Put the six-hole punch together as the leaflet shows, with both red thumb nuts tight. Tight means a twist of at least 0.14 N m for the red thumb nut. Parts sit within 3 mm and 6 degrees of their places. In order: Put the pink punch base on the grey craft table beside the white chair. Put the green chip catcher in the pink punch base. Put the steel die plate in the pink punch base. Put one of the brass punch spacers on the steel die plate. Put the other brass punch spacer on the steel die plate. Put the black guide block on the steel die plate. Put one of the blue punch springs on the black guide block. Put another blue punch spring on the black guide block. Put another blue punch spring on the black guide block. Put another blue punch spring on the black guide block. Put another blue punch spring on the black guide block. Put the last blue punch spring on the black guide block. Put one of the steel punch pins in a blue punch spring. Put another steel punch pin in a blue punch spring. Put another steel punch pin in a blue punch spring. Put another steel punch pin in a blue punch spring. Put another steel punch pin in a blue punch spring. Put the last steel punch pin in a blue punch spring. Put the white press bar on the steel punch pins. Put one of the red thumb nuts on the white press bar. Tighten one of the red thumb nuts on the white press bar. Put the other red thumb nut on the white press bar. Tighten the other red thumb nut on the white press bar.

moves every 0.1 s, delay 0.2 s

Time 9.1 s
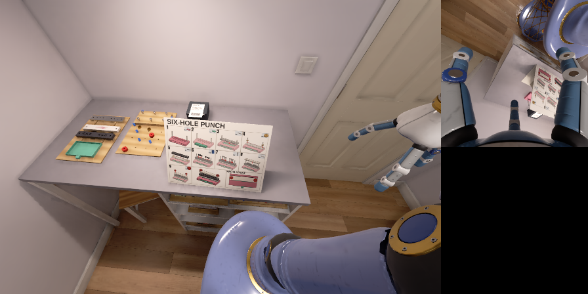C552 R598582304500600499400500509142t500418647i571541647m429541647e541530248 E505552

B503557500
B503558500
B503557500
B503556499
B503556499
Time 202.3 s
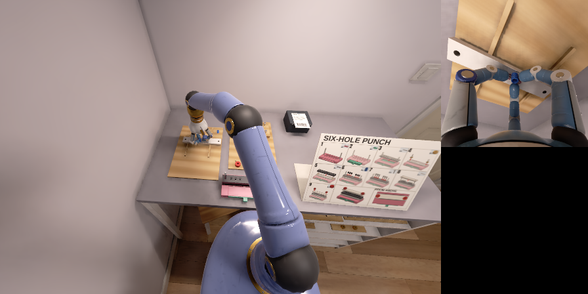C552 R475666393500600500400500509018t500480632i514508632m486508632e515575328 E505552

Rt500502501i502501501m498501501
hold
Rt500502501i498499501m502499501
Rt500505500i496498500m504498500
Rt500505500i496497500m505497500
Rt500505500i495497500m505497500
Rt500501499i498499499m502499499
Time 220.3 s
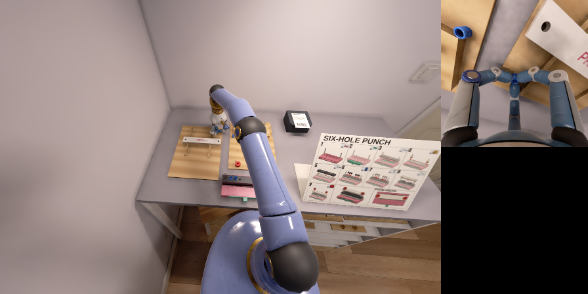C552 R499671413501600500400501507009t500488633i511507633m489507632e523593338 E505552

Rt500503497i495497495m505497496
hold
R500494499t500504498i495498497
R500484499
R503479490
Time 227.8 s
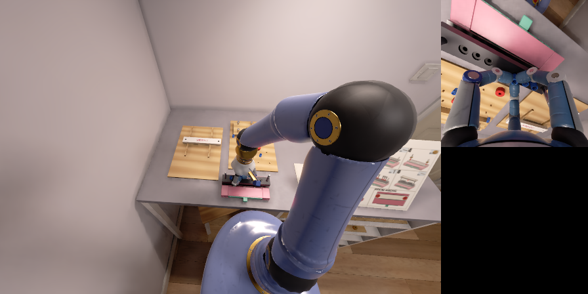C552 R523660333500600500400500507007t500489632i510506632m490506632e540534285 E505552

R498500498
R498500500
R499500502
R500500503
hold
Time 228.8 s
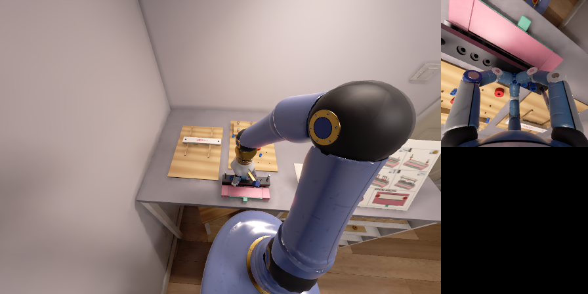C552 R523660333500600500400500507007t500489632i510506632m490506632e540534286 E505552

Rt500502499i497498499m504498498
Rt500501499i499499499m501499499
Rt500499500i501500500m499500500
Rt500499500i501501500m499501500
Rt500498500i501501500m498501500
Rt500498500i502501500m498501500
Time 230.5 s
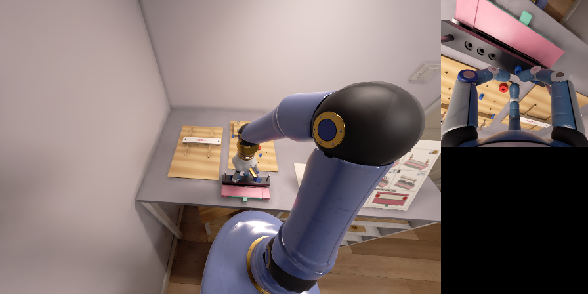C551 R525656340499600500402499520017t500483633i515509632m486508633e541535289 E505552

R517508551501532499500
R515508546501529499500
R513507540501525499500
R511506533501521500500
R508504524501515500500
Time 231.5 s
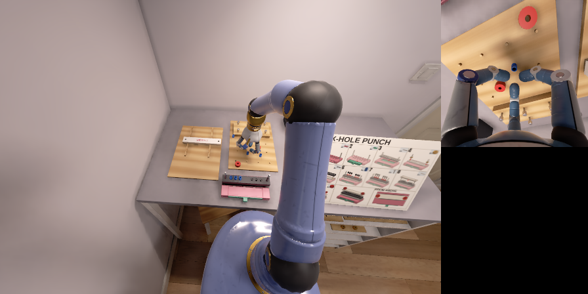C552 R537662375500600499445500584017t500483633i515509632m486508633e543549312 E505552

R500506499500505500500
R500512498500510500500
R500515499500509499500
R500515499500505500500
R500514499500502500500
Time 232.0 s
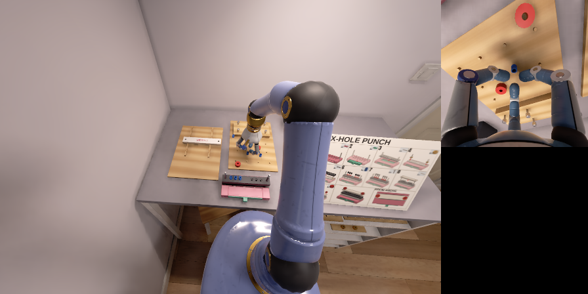C552 R537665375500600500453500588017t500483633i515509632m486508633e541551314 E505552

R501511500
R500506500
R500502500
hold
hold
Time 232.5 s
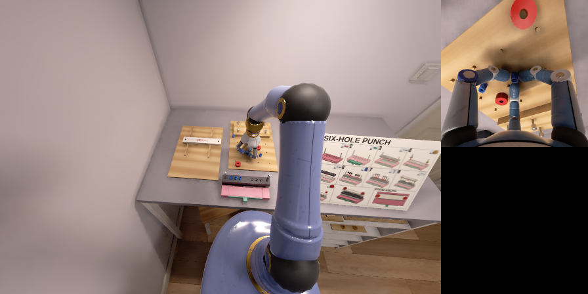C552 R537671375500600500456500590017t500483633i515509632m486508633e541553316 E505552

Rt500505500i496498500m504498500
hold
Rt500505500i496497500m504498500
Rt500505500i496497500m504497500
Rt500500499i500499500m501500500
Rt500501498i497499498m503498498
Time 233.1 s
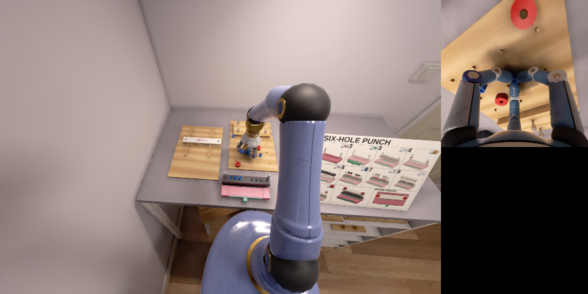C552 R537671375500600500456500590008t500488633i511506633m489506633e541553316 E505552

Rt500503496i494497495m505497495
hold
Rt500503498i495497497
Ri496498497m504498497
hold
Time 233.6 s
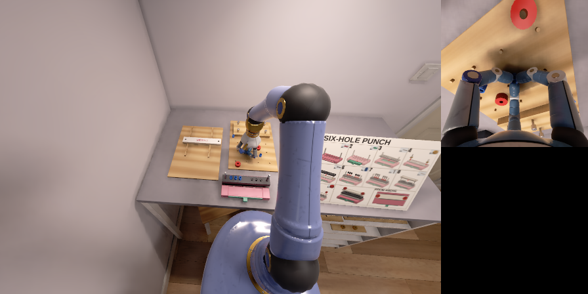C552 R537671375500600500456500590007t500489632i510506632m490506632e541553316 E505552

hold
R500494500
R500484500
R502475493
R504471481
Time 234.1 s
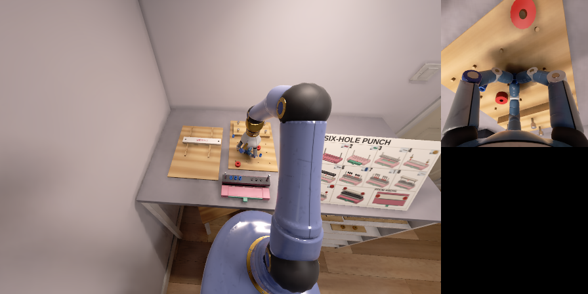C552 R537668375500600500456500590007t500489632i510506632m490506632e541551314 E505552

R507472466
R509475452
R510478445
R511479443
R510482446
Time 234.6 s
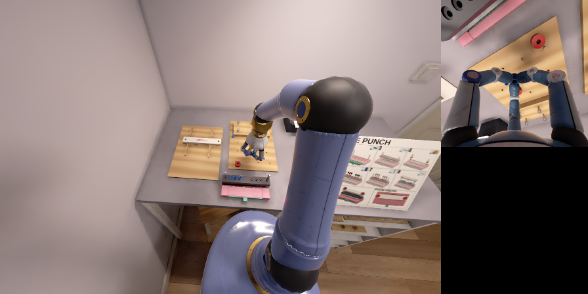C552 R541654355500600501456499590007t500489632i510506632m490506632e543538294 E505552

R509487451499501500500
R507496462
R505508476
R503515488
R501516495
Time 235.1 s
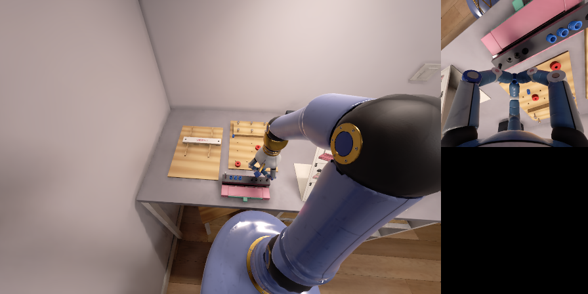C551 R545650333500600501457499590007t500489632i510506632m490506632e542531275 E505552

R500512498
hold
hold
hold
R500506499
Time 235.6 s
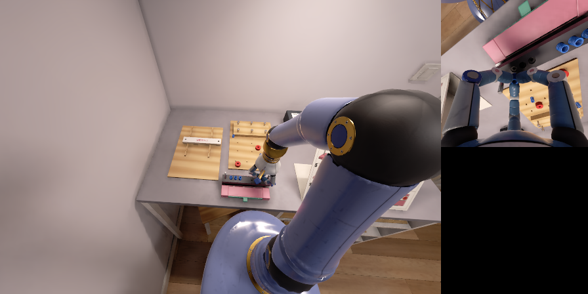C552 R545655332500600500456500590007t500489632i510506632m490506632e542532278 E505552

R499511498
R499511498
R500508499
R501506500
R501504501
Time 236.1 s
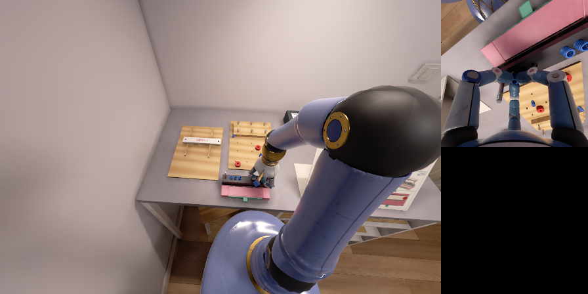C552 R544660331500600500456500590007t500489632i510506632m490506632e543533281 E505552

R500503501
R500503500
hold
hold
hold
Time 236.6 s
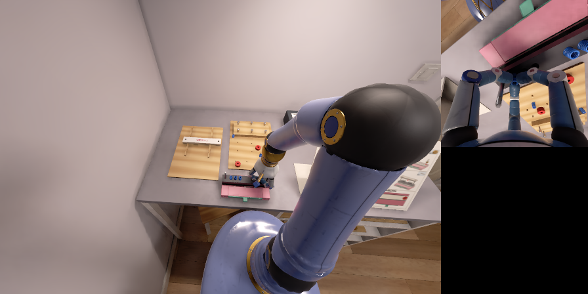C552 R545661331500600500456500590007t500488631i510506631m490506631e543533283 E505552

R500501501
hold
R501501502
R501500501
R501499499
R501500497
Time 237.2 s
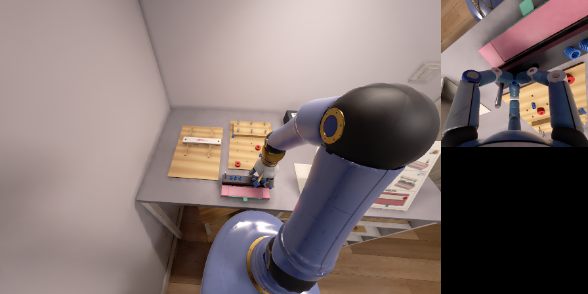C552 R545661332500600500456500590007t500488632i510506631m490506631e543533283 E505552

R499500497
R498499497
R498499498
R498500500t500502499i497497498m503497498
R499500502i498498499m503497499
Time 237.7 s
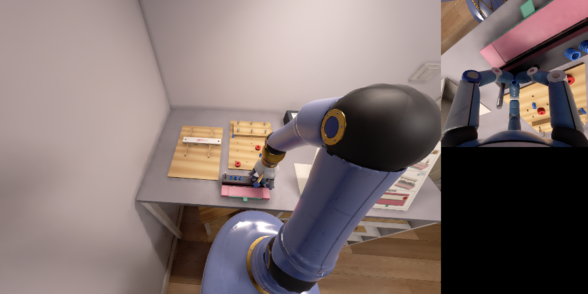C552 R545661331500600500456500590007t500488632i510506631m490506631e543533282 E505552

R500500502m502498499
R501500501t500502499
R502500500
hold
hold
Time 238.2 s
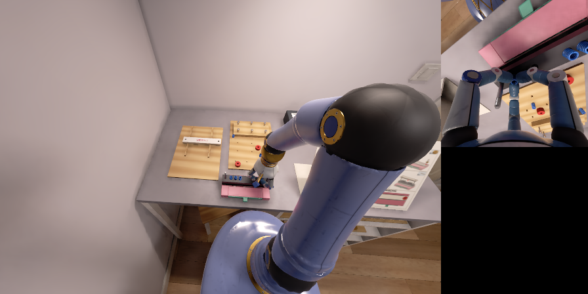C552 R544661331500600500456500590007t500488632i510506632m490505632e543533283 E505552

R500501500
hold
R500500500
hold
Ri498499499m502499499
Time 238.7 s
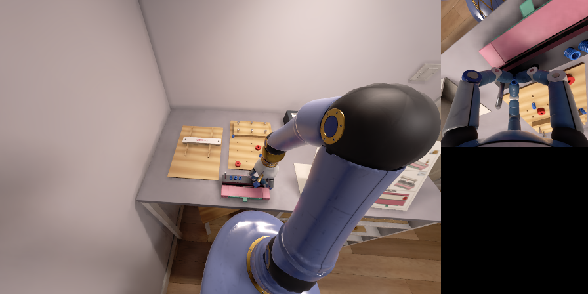C552 R545661331500600500456500590007t500488632i510506632m490505632e543533283 E505552

Rt500501500i499500500m501500500
Rt500499500i501500500m499500500
Rt500498500i501501500m499500500
Rt500498500i502501500m498501500
Rt500497500i502501500m498501500
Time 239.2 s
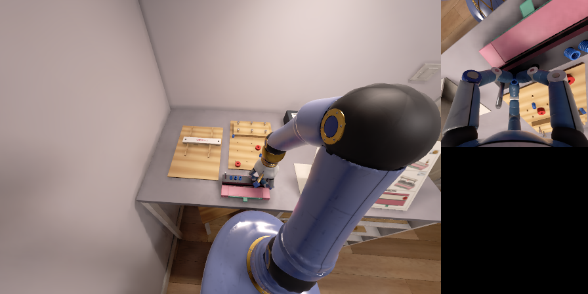C552 R545661331500600500456500590009t500487633i511506632m489506632e543533283 E505552

Ri502501500m498502500
Rt500498500i502501500m498502500
R500498500
R500489500i501501501m499501501
R500479500
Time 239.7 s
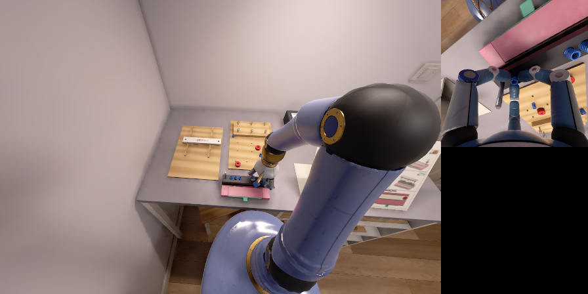C552 R545661331500600500456500590016t500483633i514508632m486508632e543533283 E505552

R501470504
R502468512
R506484529
R510502546
R512512556
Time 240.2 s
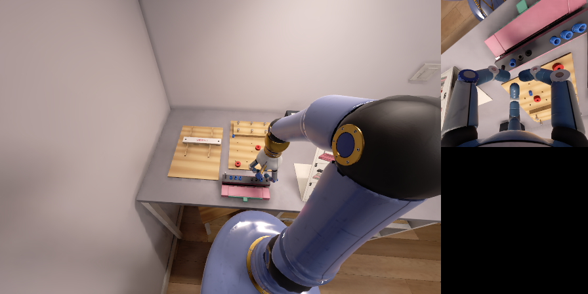C551 R546648337500600501457499590017t500483633i514508633m486508633e543531277 E505552

R513513557
R512512552
R511513547
R508516535
R505517522
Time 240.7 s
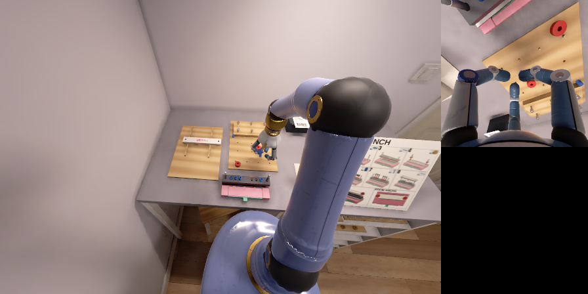C552 R552655365500600499456501590017t500483633i514508633m486508633e547542302 E505552

R502517511
R501514504
R500508501
hold
hold
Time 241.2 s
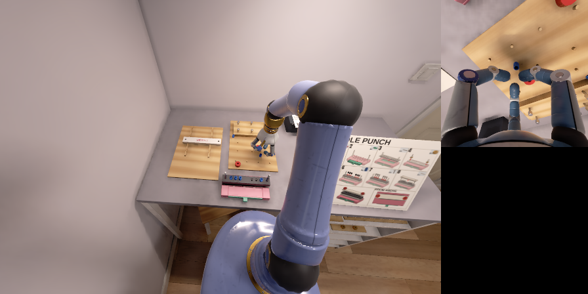C552 R554662371500600500457500590017t500483633i514508633m486508633e548547309 E505552

hold
R498507500
R497514500
R497516500
R498515500
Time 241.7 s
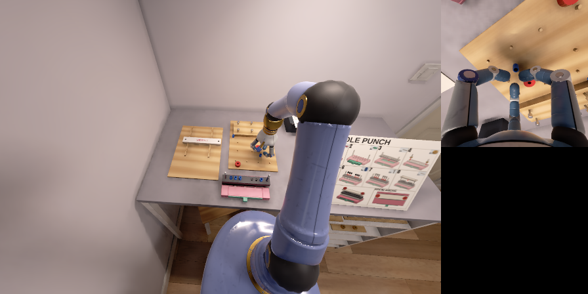C552 R553665371500600500456500590017t500483633i514508633m486508633e548549311 E505552

R499513499
R500511500
R500506500
hold
hold
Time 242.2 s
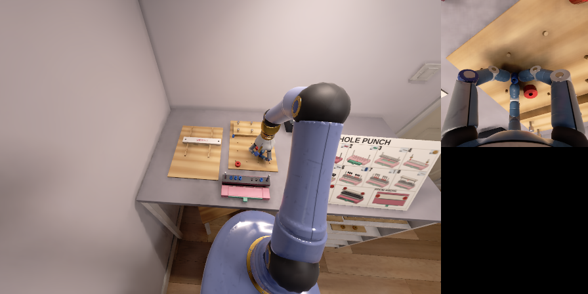C552 R552671371500600500456500590017t500483633i514508633m486508633e548551314 E505552

Rt500503500i497499500m502498500
Rt500505500i495498500m504497500
Rt500505500i495497500m505497500
Rt500505500i495497500m505498500
Rt500500499i499499499m501500499
Rt500502498i497498497m504498497
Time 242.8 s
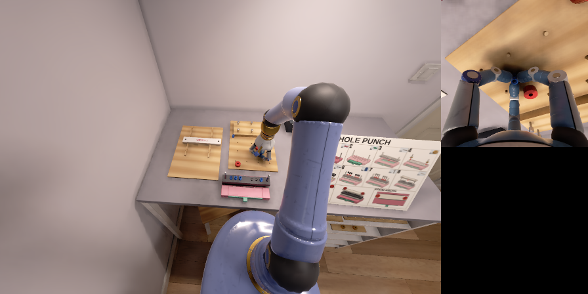C552 R552671371500600500456500590009t500488633i511506633m489506633e548551314 E505552

Rt500503497i494497495m506497495
Rm505497496
R500498500
R500489500i496497497
R500478499
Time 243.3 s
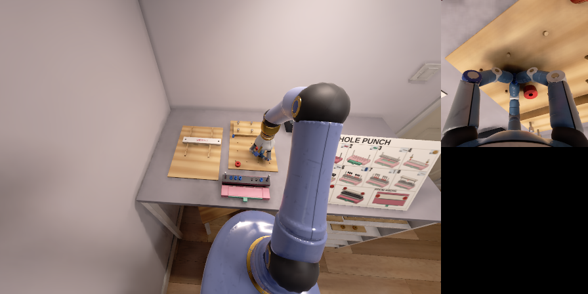C552 R552671371500600500456500590007t500488632i510506632m490505632e548551314 E505552

R500465497
R498457493
R493464478
R488477462
R484488450
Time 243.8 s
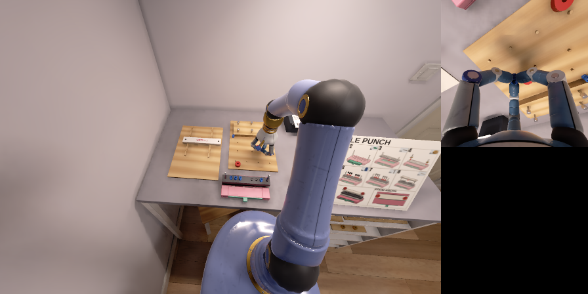C552 R552655369500600501457499590007t500488632i510506632m490505632e546542302 E505552

R483494444
R483496443
R484498447
R488504461
R492510474
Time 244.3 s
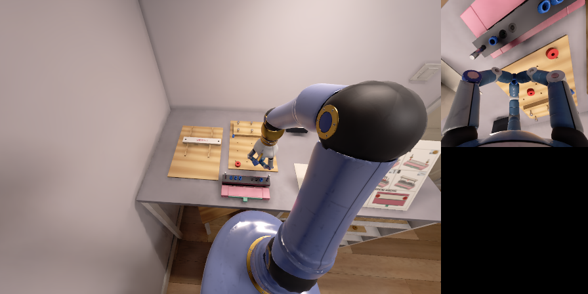C552 R543650342500600501456499590007t500488632i510506632m490505632e542532279 E505552

R496513487
R498513494
R500508498499501500500
R500503500
hold
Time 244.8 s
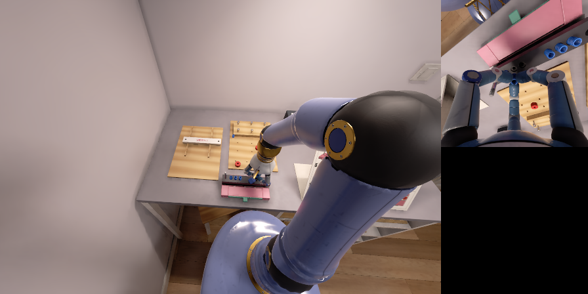C552 R540656332500600500457500590007t500488632i510506632m490505632e541532278 E505552

R500500500
hold
R500504500
R500508500
R500509500
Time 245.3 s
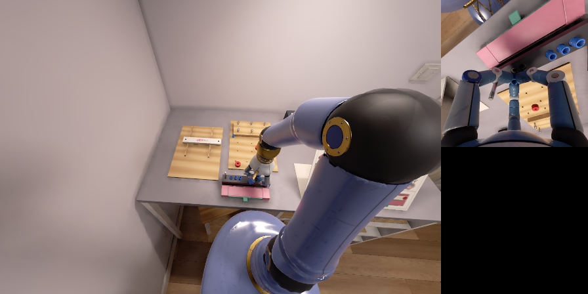C552 R540657332500600500457500590007t500488632i510506632m490505632e541532279 E505552

R500506500
R500505500
R501504501
R500503501
R500501500
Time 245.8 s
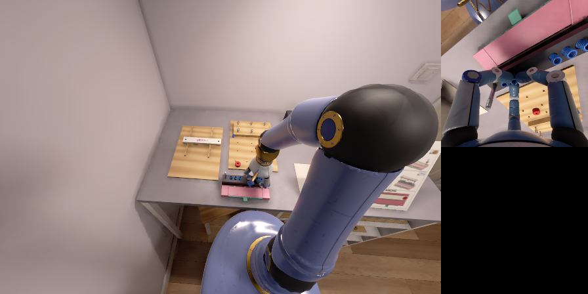C552 R540660332500600500457500590007t500488632i510506632m490505632e542533283 E505552

hold
R500500500
hold
hold
Rm503498498
Rt500501499i499499499m501499499
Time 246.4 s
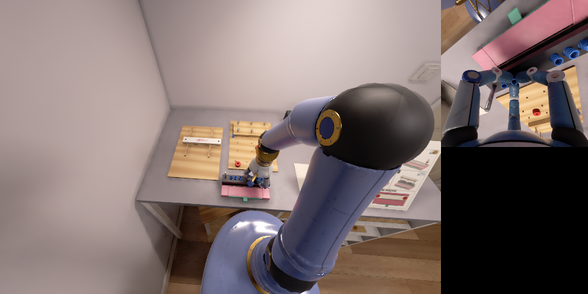C552 R540661332500600500457500590007t500488632i510506632m490505632e542533283 E505552

Rt500499500i501500500m499500500
Rt500499500i501501500m499501500
Rt500498500i502501500m499501500
Rt500497500i502501500m498501500
Rt500497500i503501500m497502500
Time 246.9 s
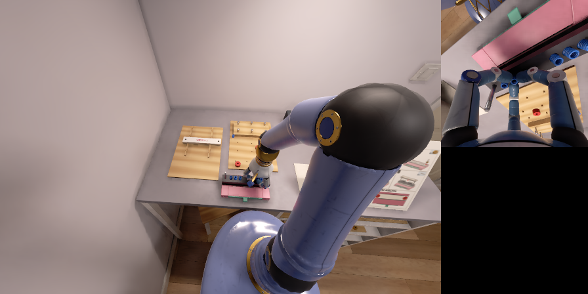C552 R540661332500600500457500590010t500487632i511506633m488506632e542533283 E505552

Ri503501500
Rt500499500i502501500
Ri501501500
R500499500
R499492503500499500500
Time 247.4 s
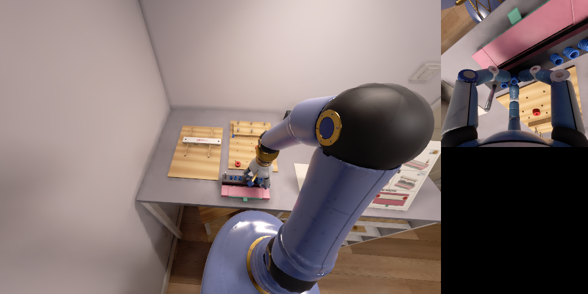C552 R540661332500600500457500590017t500484632i515508633m485508632e542533283 E505552

R498486508500497500500
R493489524500491500500
R488497541500484500500
R485503553500480500500
R483506557500478500500
